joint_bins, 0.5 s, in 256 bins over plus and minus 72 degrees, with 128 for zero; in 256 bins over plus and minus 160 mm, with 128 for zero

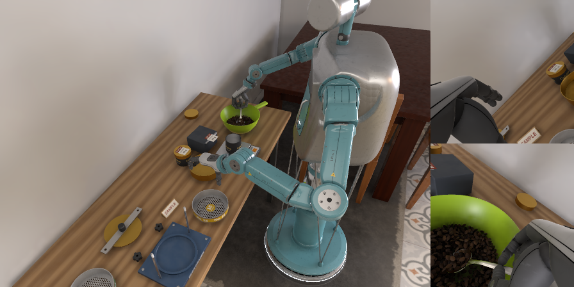R joints 22 55 -41 84 66 -42 19, 440 -350 71, -19 29 -94, 98 1 -19, 0, tips 18 35 107, 19 53 109, 7 45 65. L joints -3 60 -4 119 50 -43 11, 452 329 248, 28 -10 -95, -90 32 -30, 96, tips 15 12 123, 21 -106 124, 4 -106 125. Torso joints 442. Base. Camera 189 1081 1076, 21 -73 -65, -97 -23 -6

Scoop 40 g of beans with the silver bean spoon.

128 128 128 128 128 128 128 30 128 120 128 127 139 127 128 127 132 128 128 128 128 128 128 128 255 128 128 128 128 128 128 128 128 128 128 128 128 128
